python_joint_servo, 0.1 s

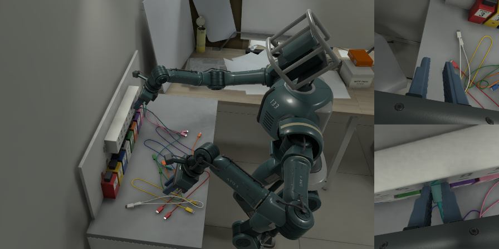R joints 74 5 -47 59 32 -88 35, 688 -81 203, 54 -1 -84, 0 -100 1, 15. L joints 99 87 -81 116 81 -76 30, 459 409 264, 57 0 -82, 0 -100 0, 20. Torso joints 383. Base. Camera 313 1136 1175, 9 -75 -65, -99 -13 2
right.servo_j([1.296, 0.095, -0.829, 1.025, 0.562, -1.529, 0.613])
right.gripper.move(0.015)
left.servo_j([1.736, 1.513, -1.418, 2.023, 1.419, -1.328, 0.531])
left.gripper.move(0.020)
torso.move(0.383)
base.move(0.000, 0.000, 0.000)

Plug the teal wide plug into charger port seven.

right.servo_j([1.302, 0.083, -0.831, 0.972, 0.544, -1.464, 0.603])
right.gripper.move(0.000)
left.servo_j([1.731, 1.503, -1.422, 2.010, 1.417, -1.324, 0.528])
